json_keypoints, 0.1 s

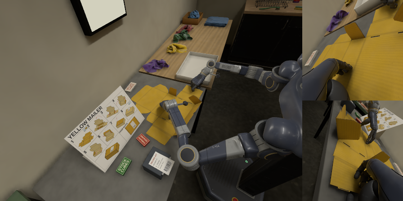R 527 -231 2, 11 12 -99, 27 95 14, 22, tips 17 21 106, 17 73 107, 6 43 74, -10 40 66, -21 39 60. L 596 91 15, 3 -2 -100, -71 70 -4, 96, tips 14 13 122, 21 -106 124, 3 -107 125, -13 -107 122, -28 -104 102. Base. Camera 250 651 834, 46 -52 -72, -80 -59 -8
{"right": {"points": [514.1, -244.8, 120.6, 521.6, -251.1, -0.8, 533.0, -210.8, 5.1], "thumb": [16.9, 20.8, 106.2], "index": [16.7, 72.6, 107.2], "middle": [6.0, 43.4, 74.4], "ring": [-9.8, 40.3, 66.0], "little": [-21.4, 39.1, 59.5]}, "left": {"points": [592.0, 93.1, 134.6, 554.5, 131.6, 12.7, 637.4, 50.6, 16.8], "thumb": [13.8, 12.8, 122.0], "index": [21.1, -105.7, 124.2], "middle": [3.4, -107.0, 125.4], "ring": [-12.5, -106.9, 121.6], "little": [-28.1, -104.4, 102.2]}, "base": [0.0, 0.0, 0.000]}

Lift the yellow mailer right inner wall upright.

{"right": {"points": [515.4, -233.5, 119.1, 522.6, -240.2, -2.4, 534.2, -199.3, 3.6], "thumb": [16.8, 20.9, 106.6], "index": [15.7, 73.7, 108.2], "middle": [6.0, 43.4, 73.8], "ring": [-9.9, 40.3, 65.6], "little": [-20.8, 38.6, 59.6]}, "left": {"points": [590.9, 91.8, 116.7, 551.2, 130.1, -4.7, 634.4, 49.3, -1.9], "thumb": [20.0, 8.8, 123.1], "middle": [4.4, -109.0, 125.3]}, "base": [0.1, 0.2, 0.000]}
